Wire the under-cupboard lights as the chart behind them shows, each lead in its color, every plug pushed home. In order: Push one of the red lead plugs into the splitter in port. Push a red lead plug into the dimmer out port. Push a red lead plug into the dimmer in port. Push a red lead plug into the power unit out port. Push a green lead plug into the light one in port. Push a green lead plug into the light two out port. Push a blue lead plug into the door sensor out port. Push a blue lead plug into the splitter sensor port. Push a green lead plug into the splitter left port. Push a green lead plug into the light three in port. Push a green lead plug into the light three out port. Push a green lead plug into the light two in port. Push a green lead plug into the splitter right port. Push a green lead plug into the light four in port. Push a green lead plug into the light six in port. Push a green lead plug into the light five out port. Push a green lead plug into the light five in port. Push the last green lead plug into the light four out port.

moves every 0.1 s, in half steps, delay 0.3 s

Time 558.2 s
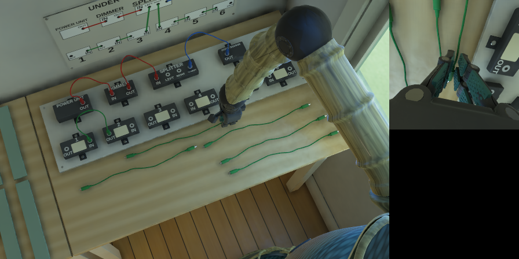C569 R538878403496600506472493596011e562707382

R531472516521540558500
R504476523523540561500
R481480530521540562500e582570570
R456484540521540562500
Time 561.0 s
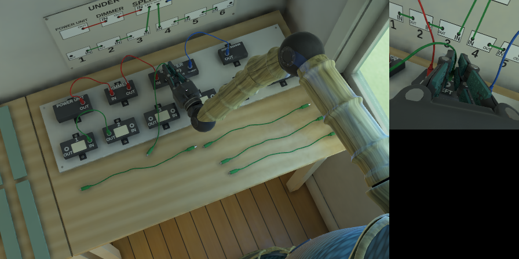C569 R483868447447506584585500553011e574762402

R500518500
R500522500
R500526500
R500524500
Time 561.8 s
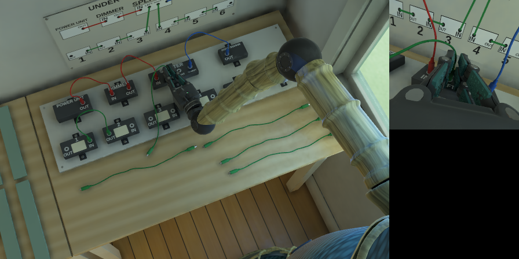C569 R483872446447504585585500553011e574767401

R500502500
hold
hold
R500504500499500498513
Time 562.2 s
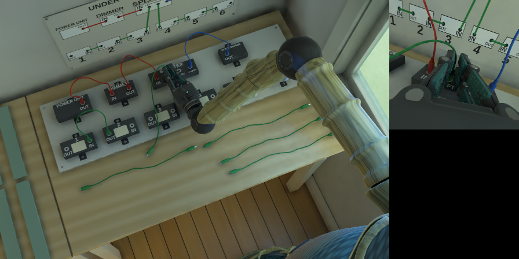C569 R483872446447505585585500553011e574766401

hold
R500502500
hold
hold
R501498497
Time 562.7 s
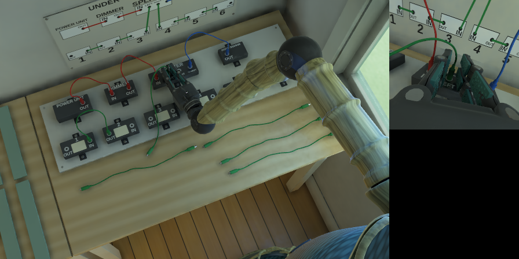C569 R483873446447506585585500553021e574766401

R505500492
R510500485
R511494479
R508482479
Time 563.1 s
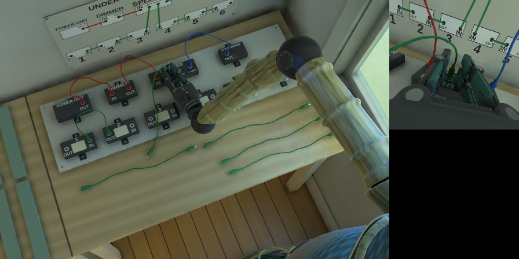C569 R483873446447506584585500553024e574766401

R510472462494502501500e505466504
R514464431484508500500e506448506
R514464410469518500500
R501470408455526499500
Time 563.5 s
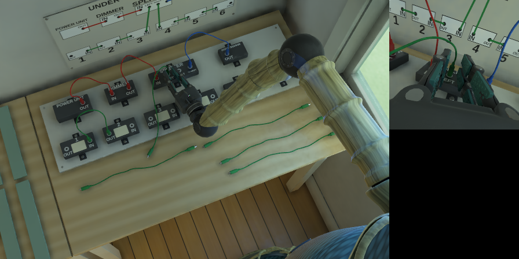C569 R485871442447506584585500553024e575764402

R490484413444532501500
R480490421440534501500e512478504
R477498427437534500503e509488504
R473500432436534499500
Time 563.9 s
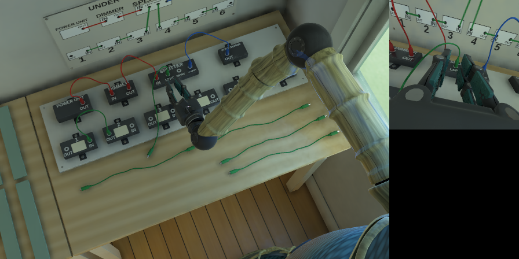C569 R487864425457525587590510542024e578754404

R472504435436536499507
R469510437436536499500
R466512439434534500507
R466516439436534501500
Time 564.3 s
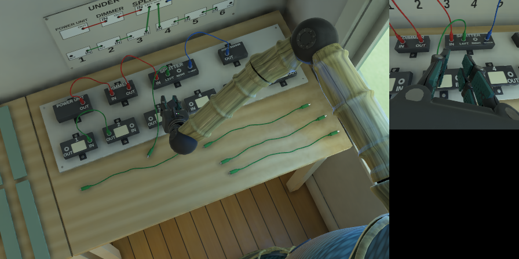C569 R484863411476558577597521514028e580751405

R468520442437534500503
R469528449442532500500
R473534458452526501500
R478540467462520502500
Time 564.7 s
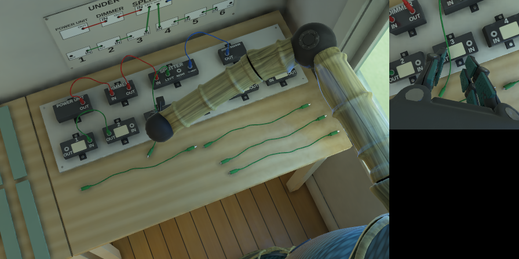C569 R476865395495591541595517474039e581758405

R486540476475514501500
R492536486488506500500
R494526494
hold
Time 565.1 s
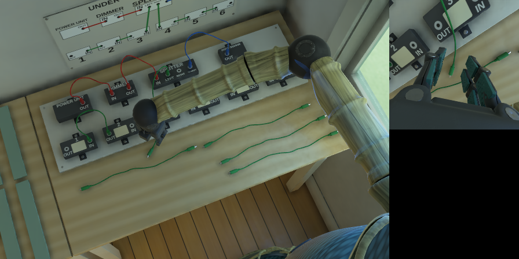C569 R471871387500600509588504453043e581772404

hold
hold
R501504495510498497475
R501510490520494490500
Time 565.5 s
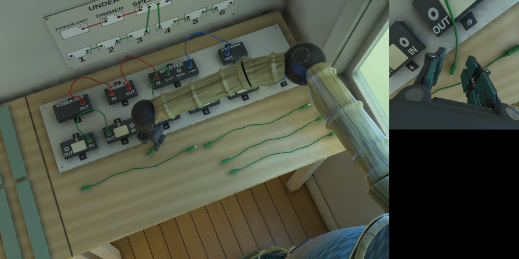C569 R469878384500600501586500450043e580777403

R499518487523492488500
R498520489519494489500
R499516494514496492500
R501508497
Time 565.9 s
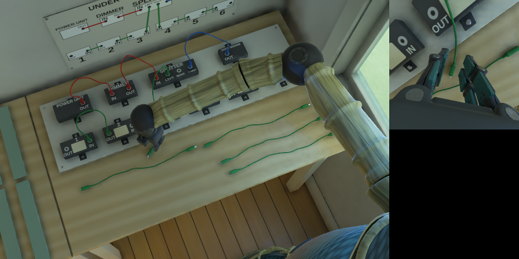C569 R470879383502600505587501451033e576775401

R502508499503498498500
R502512499
R499512498
R500508500
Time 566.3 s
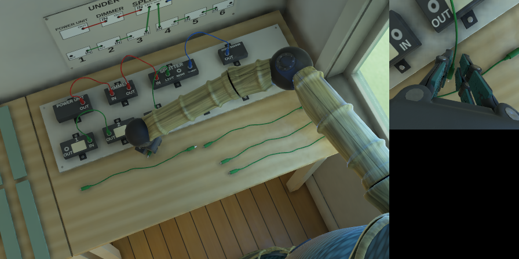C569 R469883382508598518589501454018e570774398

hold
R500500500500500500483
hold
hold
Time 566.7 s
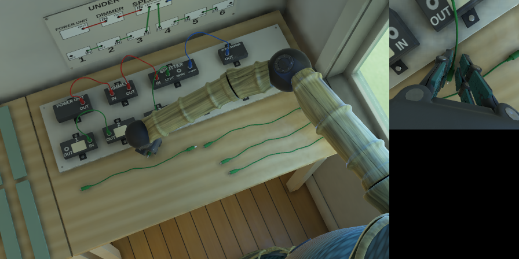C569 R469885382509598519589501455018e569775397

hold
hold
hold
R505482497495500503500
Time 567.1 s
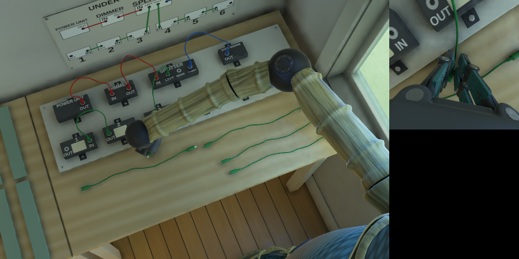C569 R469885382509598519589501455011e569775397

R509470492486500508500
R517484490477500512500
R522512487472500515500
R518526491480500510500
R509526495492500502510
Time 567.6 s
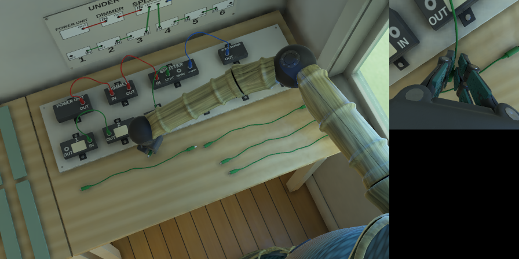C569 R471881380505599512589501455011e573774400

R502516496498500501500
R501508497
R501506502
R501508502
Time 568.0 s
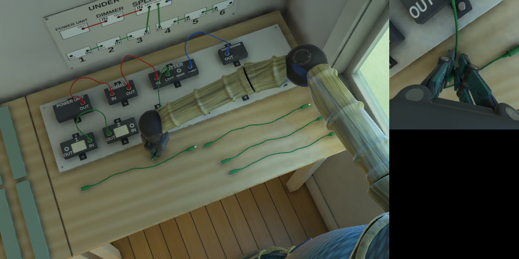C569 R474886379500600501589500455018e581779403

R500506500500500500491
R499504498500500500479
hold
hold
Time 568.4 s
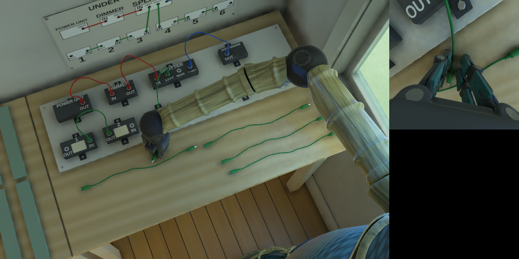C569 R474887379499600501589501455021e581780403

hold
hold
hold
hold
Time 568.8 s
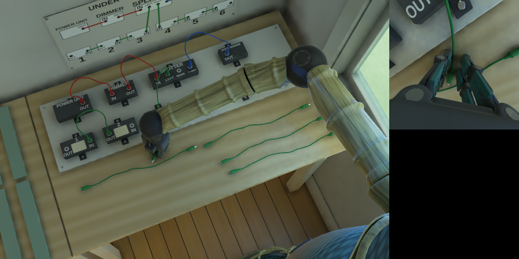C569 R474887379500600501589501455018e581780403

hold
R502480503503498498500
R505456509510492497500
R513442518524476490500
R520442525540460485500e469428495
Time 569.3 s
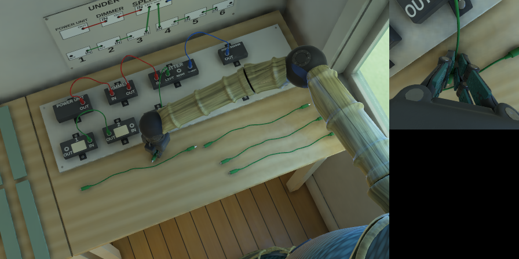C569 R474887379500600501589501455011e581780403

R521448532549450484500
R521460534554448489500
R522466536558448495500
R522470536559448502500
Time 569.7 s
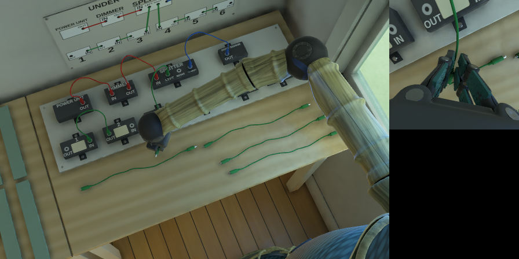C569 R477877383504598519596502471011e579768403

R520474537561452508500
R521478539562456514500
R521480539566460521500
R519484540567466525500
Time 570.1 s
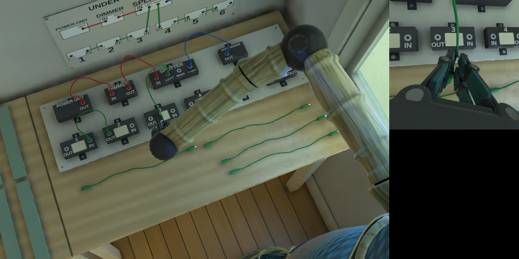C569 R482869391492582557599502511011e574753402

R517490539566474528500
R515496537561480528500
R511506538552486525500
R507516538542490519500
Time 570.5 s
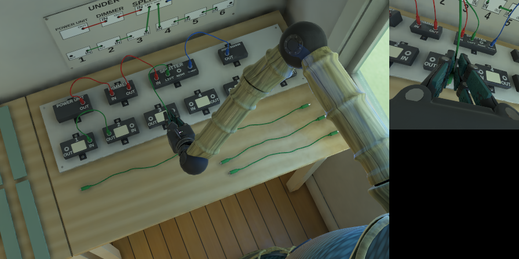C569 R486864400462544581591503541011e572749400

R501524532523494512500e481544488
R496526521
R497514511
hold
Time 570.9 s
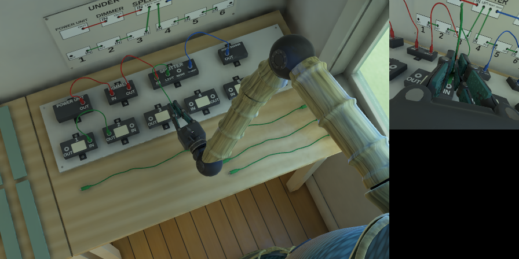C569 R488865408447503585585501553011e567761398

hold
hold
R498508501
R498516501
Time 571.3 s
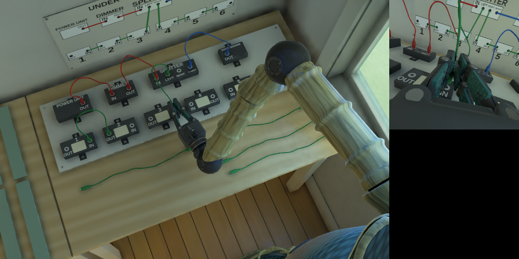C569 R488869411447500584584501553011e566765397

R499520498
R499520498
R500522500
R500524500499500498500
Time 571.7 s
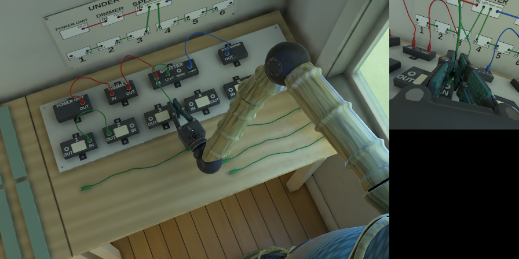C569 R488870412447500585585501553011e566766397

R500522500
hold
R500512500
R500504500e496488498
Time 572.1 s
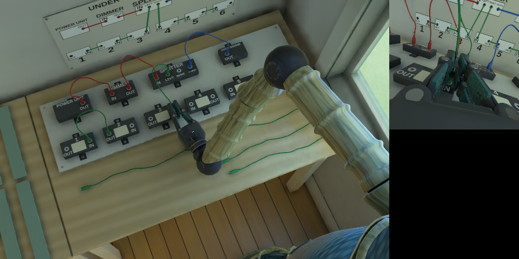C569 R488873411447498585585500553011e565769396

R500502500e496488498
Re500496500
hold
hold
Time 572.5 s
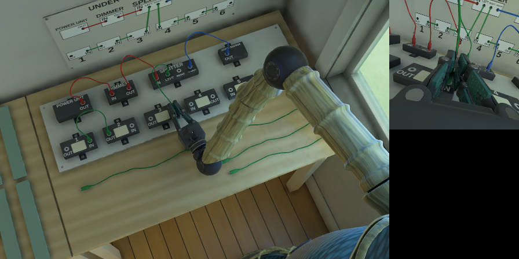C569 R488873411447498585585500553011e565769396

R500500500500500500500
hold
hold
hold
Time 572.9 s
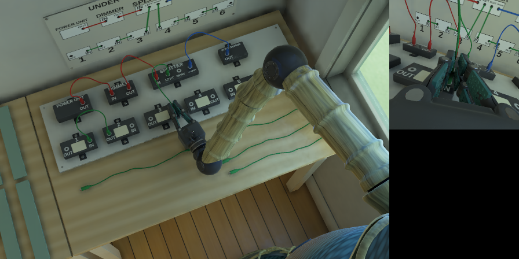C569 R488873412447499585585500553011e565768396

R500500500500500500513
hold
hold
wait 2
R501500497
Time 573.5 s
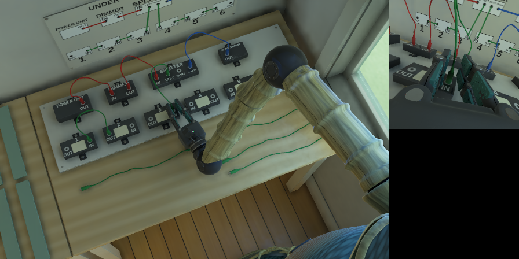C569 R488873412447499585585500553024e565768396

R501502495
R505502490499500498500
R510500482
R511490479
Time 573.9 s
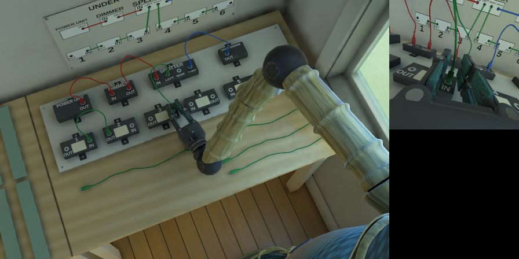C569 R488873411447499585585500553024e565768396

R510480478499498498500
R512474465493480488500
R517472447484460477500
R517476443480448467500e512376504
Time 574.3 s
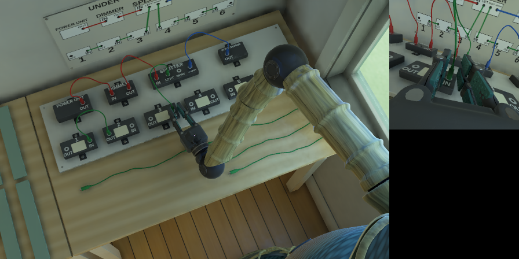C569 R490872408446500584584500554024e565768396

R512484451482442462500e505364492
R505490457485440455500e500368481
R505496462487442452503e525386492
R504496465491444450500e529394490
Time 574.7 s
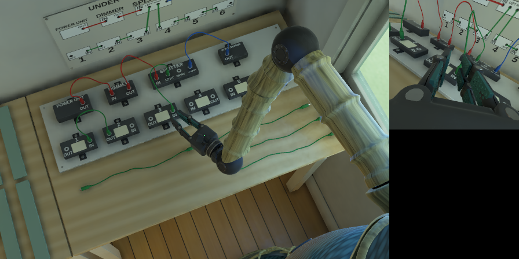C569 R493867397425521563563493577024e567749398

R505498466495446445509
R504502467498450438500
R502504468499454436506
R502506473499462433500
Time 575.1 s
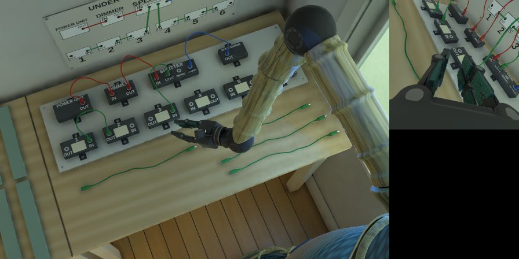C569 R495866388419553527522484596030e570725395

R504510476502468429500
R504516476502472429503
R503520477499478433500
R501526483498484443500e441524456
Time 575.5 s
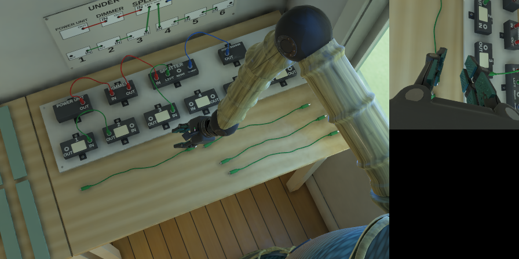C569 R496868382448585506482483597040e561706381

R502532487498488454500e450538472
R502536492499492471500e462542483
R499534494e474536492
R498522497501500497500e487522498
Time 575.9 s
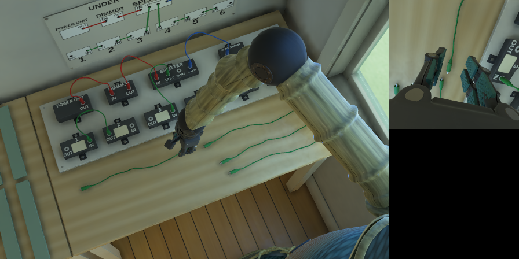C569 R497872378486599501464494593043e547704367

R499508498
hold
hold
R501516506500500500478
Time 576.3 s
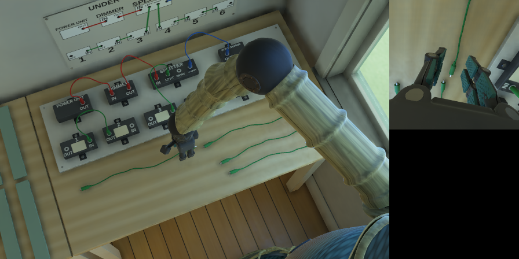C569 R497879377500600500460500592043e541711365

R504530511499498498500
R503528510
R500518504
R502514499
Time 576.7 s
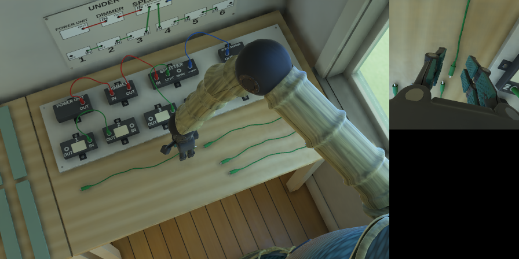C569 R497881377500600500460500592038e541712365

R499512498
R498510501
R501508502503500501480
hold
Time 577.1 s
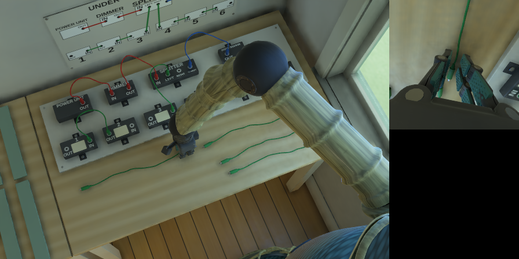C569 R498886378500600500459500591021e540717367

R501500497500500500500
hold
hold
hold
